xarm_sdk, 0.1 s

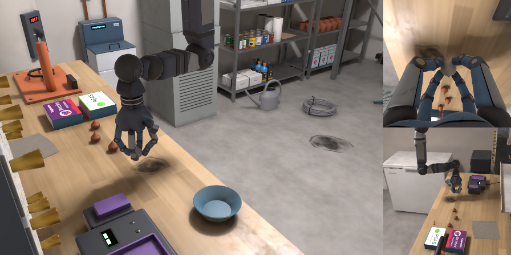R -56 228 88, 1 0 -100, 59 81 1, 28, tips 0 -20 146, 24 0 146, 0 25 146, -21 0 146. Base. Camera -813 525 616, 73 -47 -49, -54 -84 -1
arm.set_servo_cartesian([-55.8, 228.4, 87.5, 179.5, 0.5, 143.9])
arm.set_gripper_position(160)
arm.move_thumb(0.0, -19.8, 146.2)
arm.move_index(23.7, 0.2, 146.5)
arm.move_middle(-0.3, 24.5, 146.2)
arm.move_ring(-20.6, 0.1, 145.7)
base.move(0.0, 0.0, 0.0)

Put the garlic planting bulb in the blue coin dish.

arm.set_servo_cartesian([-108.1, 208.5, 86.5, 180.0, 0.0, 144.4])
arm.set_gripper_position(76)
arm.move_thumb(0.0, -11.1, 142.3)
arm.move_index(10.9, 0.1, 140.7)
arm.move_middle(-0.3, 11.5, 141.2)
arm.move_ring(-9.9, 0.0, 140.8)
base.move(-0.1, 0.0, 0.0)
